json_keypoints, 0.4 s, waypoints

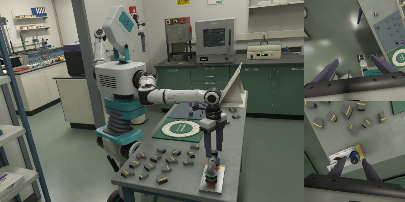R -83 -741 932, 0 0 -100, 99 -12 0, 64. L 437 243 1277, 0 0 -100, 0 -100 0, 128. Base. Camera -918 -1236 1519, 66 67 -32, 69 -72 -10
{"right": {"points": [-82.7, -740.9, 1052.4, -124.8, -735.9, 932.5, -41.3, -745.9, 932.2]}, "left": {"points": [437.2, 242.9, 1396.8, 437.2, 168.8, 1276.9, 437.2, 316.8, 1276.8]}, "base": [0.0, 0.0, 0.000]}

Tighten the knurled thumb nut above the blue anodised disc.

{"right": {"points": [-83.0, -740.9, 1052.1, -108.2, -706.8, 932.2, -58.4, -774.6, 932.0]}, "left": {"points": [437.9, 242.3, 1396.7, 437.9, 168.2, 1276.7, 438.0, 316.2, 1276.6]}}
